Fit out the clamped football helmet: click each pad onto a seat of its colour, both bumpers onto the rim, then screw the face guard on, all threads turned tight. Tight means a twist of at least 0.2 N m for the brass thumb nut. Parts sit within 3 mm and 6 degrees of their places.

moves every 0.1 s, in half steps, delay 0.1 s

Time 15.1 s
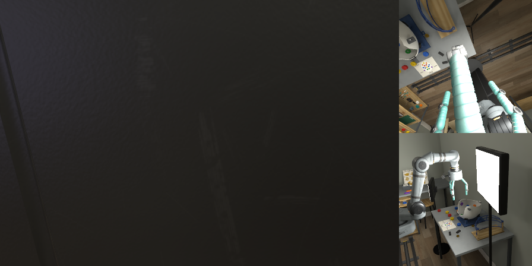C517 R563498413499600500600501492128e548427357

hold
B501502499
B503508497
B505517493
B508526489
B511533486
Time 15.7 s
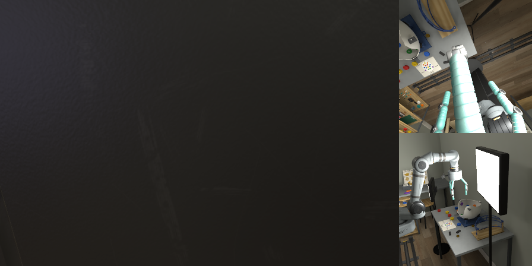C517 R562498414499600500600501491128e545427358

B513541483
B514547481
B515553479
B515558477
B515562475
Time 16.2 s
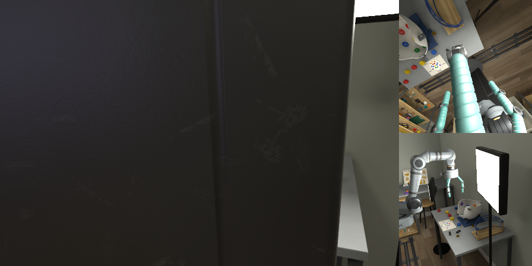C517 R544498420499600500599501484128e526427365

B515565473
B514566473
B513567473
B511567473
B509566474
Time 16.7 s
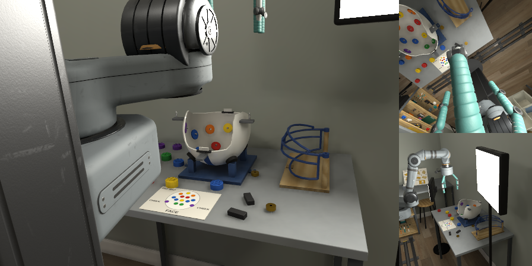C517 R521498428499600500596501473128e498427375

B507562476
B506558477
B505553479
B503547481
B502539484
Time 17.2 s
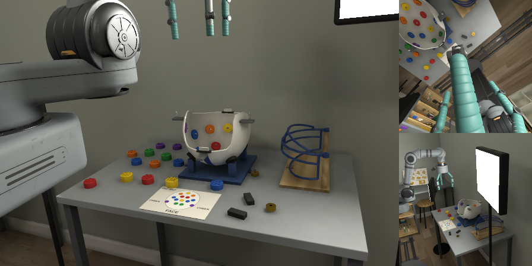C517 R499498434499600500594501465128e471427383

B501532487
B500524491
B500516494
hold
hold
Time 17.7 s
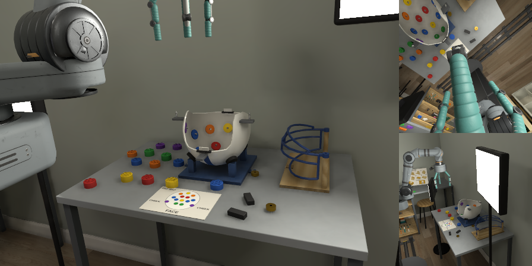C517 R490498436500600500592500461128e458427387

hold
hold
hold
hold
R500506500
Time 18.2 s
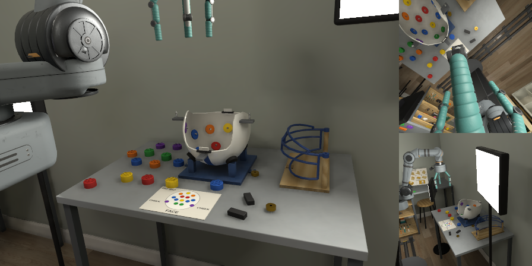C517 R490498436499600500592501461128e458427387

R502516498e500516500
R500528500e500530500
R500538500e500538500
R500546500e500540500
R500550500e500542500
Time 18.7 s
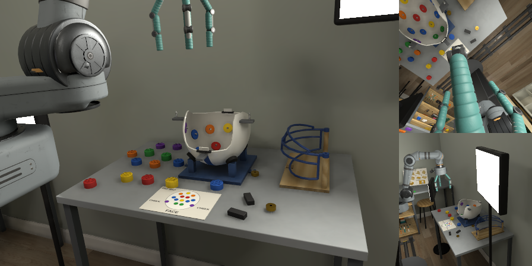C517 R490505436499600500592501461128e458433387

R500544500e500542500
R500542500e500542498
R500542500e500542498
R500542500e500540500
R500540500e500540500
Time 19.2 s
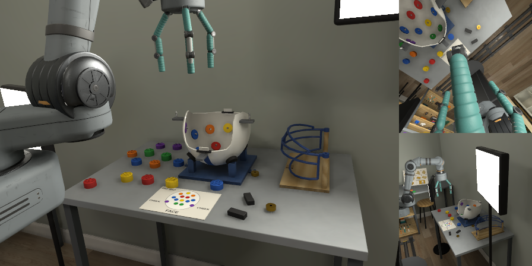C517 R490518436499600500592501461128e458444387

R500540500e500540500
R500538500e500540500
R500536500e500540500
R500538500e500540500
R500540500e500540500
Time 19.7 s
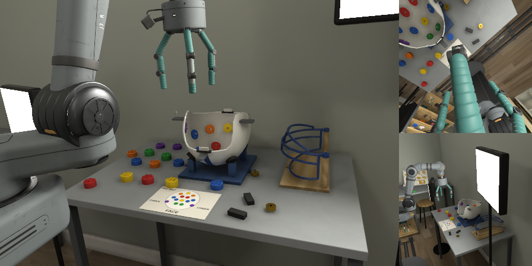C517 R490528436499600500592501461128e458456387

R500540500e500540500
R500536500e500540500
R500528500e500540500
R500516500e500526500
Re500510500
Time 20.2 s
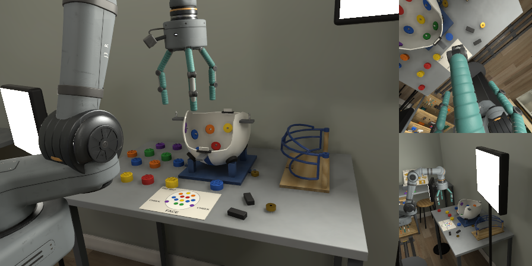C517 R490538436499600500592501461128e458467387

hold
hold
R492514511502498498460
R480528525507498495460
R465534543507496491460
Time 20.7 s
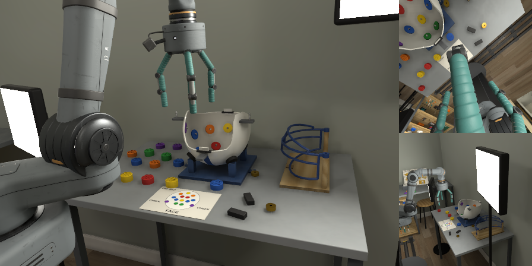C517 R489540437500600501593500462126e458468387

R454534560509496491460
R446536573509496491460
R442536576509496491460
R439536580511496492462
R439536580511494492500
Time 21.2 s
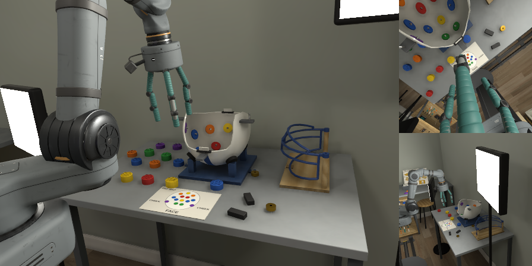C517 R476550455509599509594495465085e451467392

R439536580509494491500
R439538580509496491500
R439540580509496491500
R441540578509496491500
R443540578509496491500
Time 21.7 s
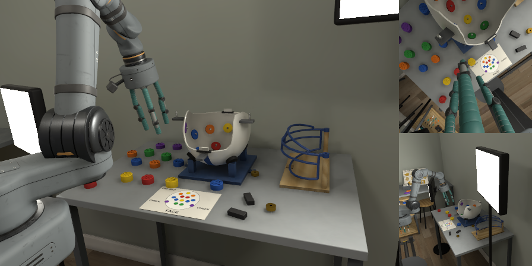C517 R459561477517597517594489468061e443470407

R443542578509496491500
R443542578511496492500
R443544578512496490500
R445546579510494489500
R447548579509494491500
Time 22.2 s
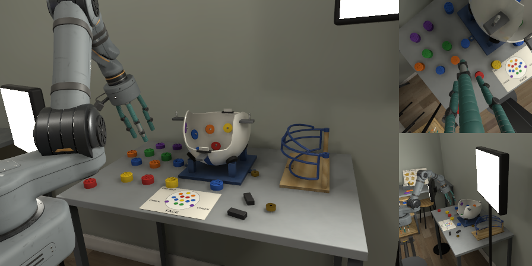C517 R444573499525594525594483470061e432477425

R450550577509496491500
R454552576510496489500
R459552569510496489500
R467550556509496491500
R484542540507498493500
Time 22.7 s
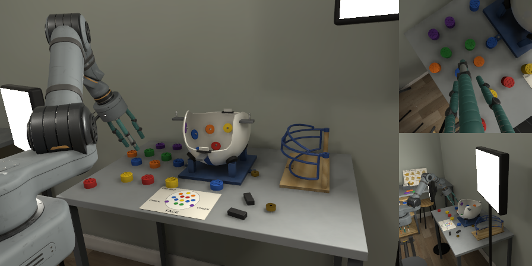C517 R431587518531589533593477473061e419490443

R496534524507498495500
R502518512
R502506502
hold
hold
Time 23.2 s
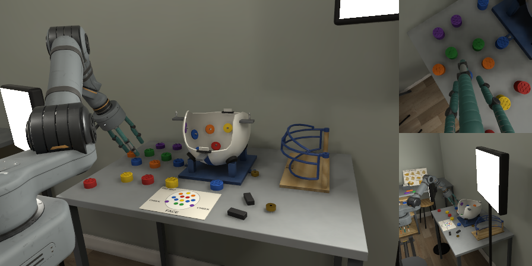C517 R430593523534587536593475473061e416496448

hold
hold
R503514505
R507530509
R509538509
R507534507
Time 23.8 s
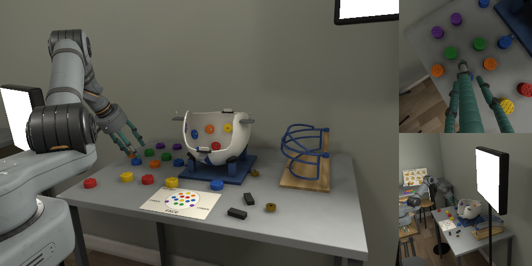C517 R431597524534587536593475473061e416498450

R505526505
R504518503
R502510502
R500506502500500500482
R500504500
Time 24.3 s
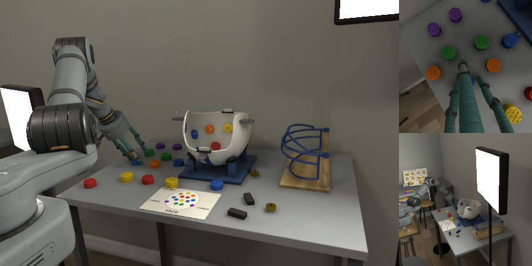C517 R432603525534587536593475473061e417503452

hold
hold
hold
hold
R500500500500500500494
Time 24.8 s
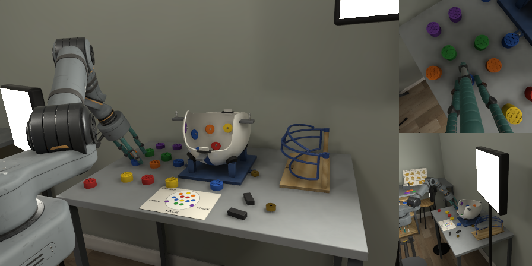C517 R432603525534587536593475473047e417503452

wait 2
R500484498
R501464494502502502500
R510442489501504506500
R522428487502506510500
R539420486502508514500
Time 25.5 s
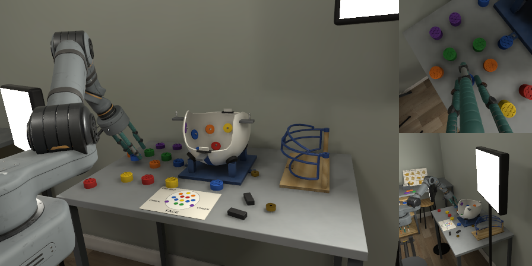C517 R432596524533587537593477471047e418498449

R553418486502508516500
R561420487502508514500
R565422486502508514500
R567424486502508514500
R569426486502508514500
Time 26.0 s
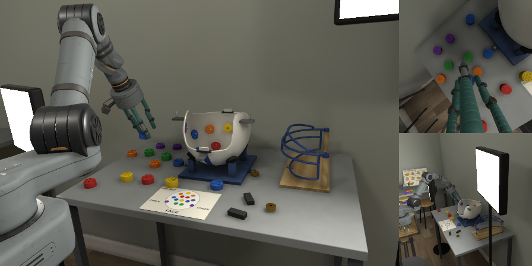C517 R446574520523590537593491464047e431485438

R571430487502508514500
R575432485502506514500
R579436484504508515500
R579440484503508517500
R584450481502508516500
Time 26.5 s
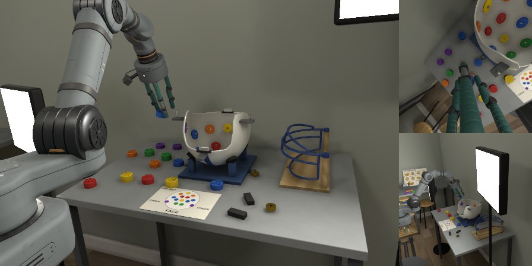C517 R464556516513592538591504458047e445481430

R589460477502508516500
R593476476503510517500
R593498472503510517500
R587528473503510517500
R574554477503510517500
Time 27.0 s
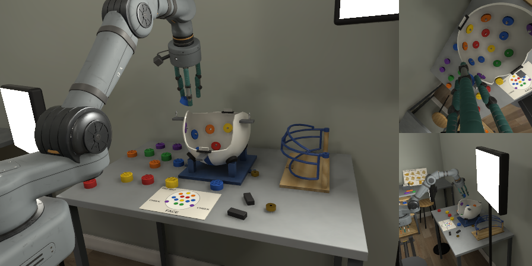C517 R490545509500592540584522451047e462485428

R553576484503508517500
R532592489504508515500
R518600491504508513500e536524487
R509600493504508513500
R505592495504506513500
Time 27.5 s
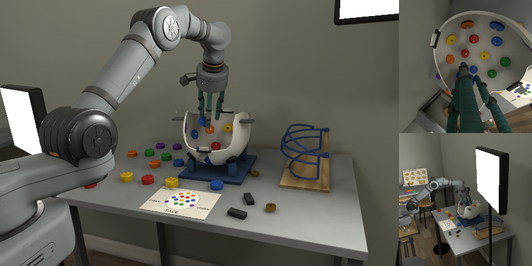C517 R503567504489589543576536445047e476493425

R498580500504506513500
R494560499504504511500
R494540499505502509500
R498520498
R498506500500502502500
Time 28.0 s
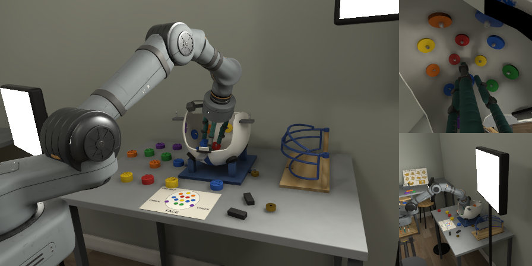C517 R503586503482586548568546443047e483501425

hold
hold
R493506503
R487510506
R487510508
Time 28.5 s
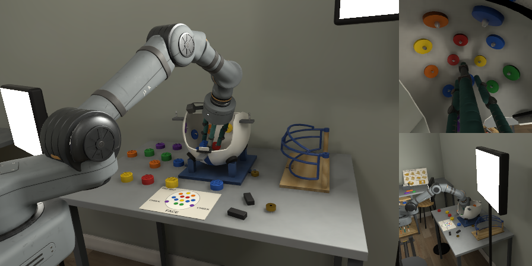C517 R502587503481586548567547443047e483501425

R491508505
R493508503
R494506501
R494506501
R495504503
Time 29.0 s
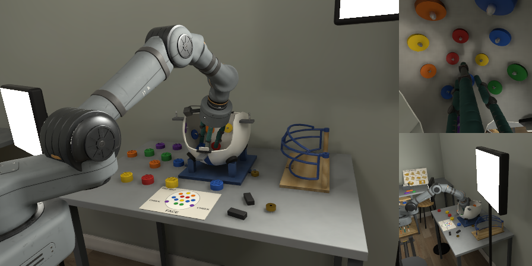C517 R500590505481586548567547443047e482502426

R496502501
hold
hold
R489510504500498502490
R481518505
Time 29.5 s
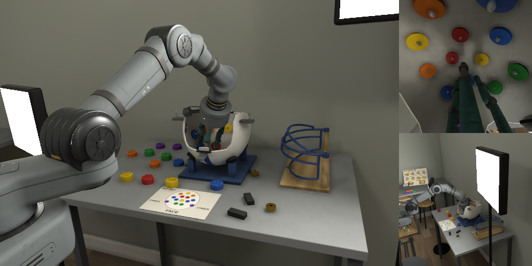C517 R500590505481586548568547443047e481502426

R470526508497496504500
R464532511
R462534510493496503500
R466532509
R477522507496498501500
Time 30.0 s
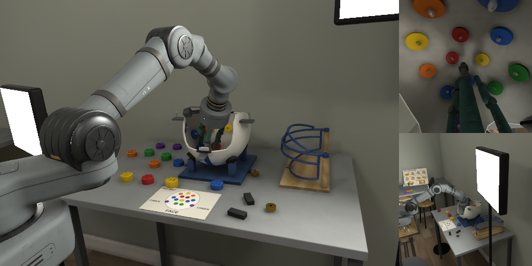C517 R499590505481586548568547443047e482502427

R490510502498500502505
R496504499500500502500
R500500498
R500500500500500500500
hold
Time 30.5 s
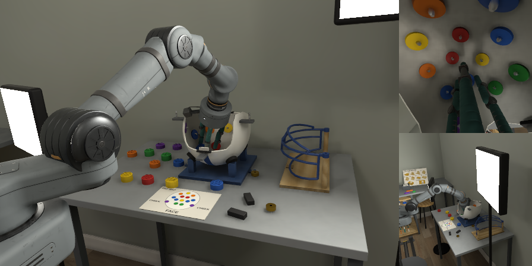C517 R499590505481586548568547443047e482502427

hold
R500500500500500500510
R500500500500500500509
R503494496
R507484493
R512474490
